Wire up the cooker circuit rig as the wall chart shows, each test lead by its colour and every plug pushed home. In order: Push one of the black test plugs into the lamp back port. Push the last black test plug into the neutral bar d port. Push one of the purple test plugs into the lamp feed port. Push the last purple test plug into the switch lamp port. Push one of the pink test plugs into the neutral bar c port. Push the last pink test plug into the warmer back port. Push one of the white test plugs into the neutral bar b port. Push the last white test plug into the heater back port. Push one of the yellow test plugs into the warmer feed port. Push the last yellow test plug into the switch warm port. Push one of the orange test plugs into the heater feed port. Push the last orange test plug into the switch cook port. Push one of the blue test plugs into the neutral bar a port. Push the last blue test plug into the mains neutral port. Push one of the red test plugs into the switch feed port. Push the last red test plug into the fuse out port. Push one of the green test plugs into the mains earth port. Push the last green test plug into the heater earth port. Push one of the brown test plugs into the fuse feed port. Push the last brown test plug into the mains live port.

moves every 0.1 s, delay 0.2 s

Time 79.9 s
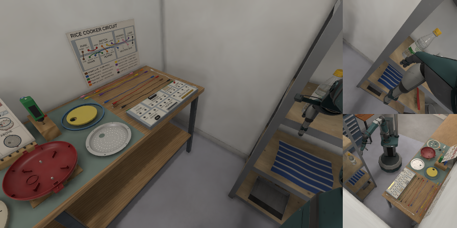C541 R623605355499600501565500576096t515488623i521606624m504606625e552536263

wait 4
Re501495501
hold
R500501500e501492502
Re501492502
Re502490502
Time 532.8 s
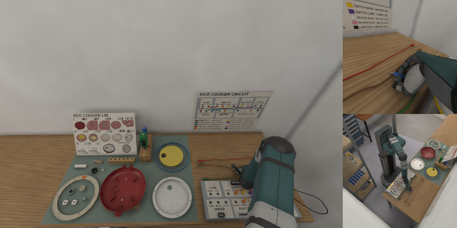C541 R608741384477583551591500541001t518534606i519557608m506543569e587613329

R500501500509505503500
R500501500506504502500
R500501500503502501500
R500501499
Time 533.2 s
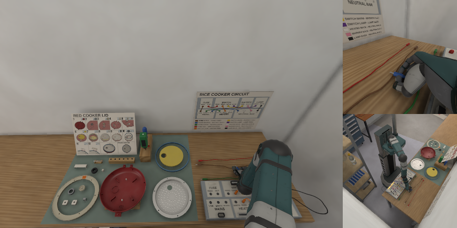C541 R608741384479573565595500532001t517534606i519557608m506543569e588618329

hold
R500500499500500500500
Rt500504499i500495498
Rt501510495i501489494
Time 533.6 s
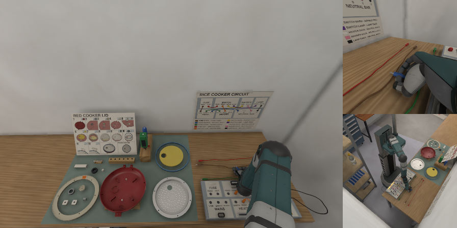C541 R608741384479572566595500531001t517534606i519557608m506543569e588618329

Rt502517490i503483489m500501498
Rt503519489i504482488m500500497
Rt503518490i504483489m500500497
Rt503519489i504483488m500500497
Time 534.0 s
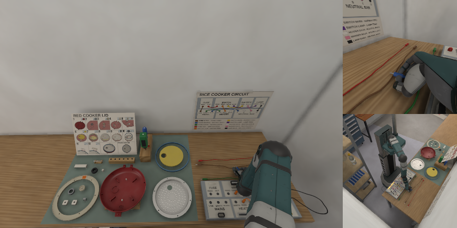C541 R608741384479572566595500531000t517535606i519556608m507544567e588618329

hold
Rm500501498
hold
hold
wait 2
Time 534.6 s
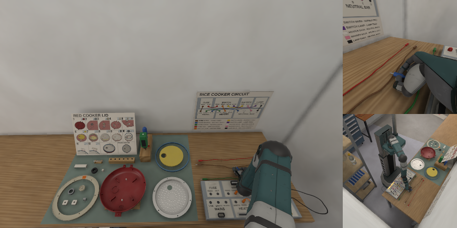C541 R608741384479572566595500531000t517535606i519556608m507545563e588618329

R500499500
R499492499500499499500
R498483498499498497500
R495478494497495493500
R492477490495491489500
R490477488494490487500i504482486
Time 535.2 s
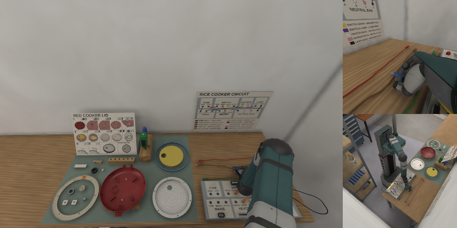C541 R608736383480574564594496534000t517535606i519556608m507545563e587612329

R490476487494490487500t503521487i505480485
R490477487494489487500
R490477487494489487500
R490477488494489487500
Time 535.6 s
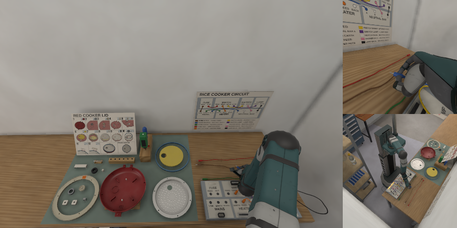C541 R604726377486583554586482549000t517535606i519556609m507545563e586601328

R489478487494489487500
R489478487494489487500
R489478487494489487500
R489478488494489487500
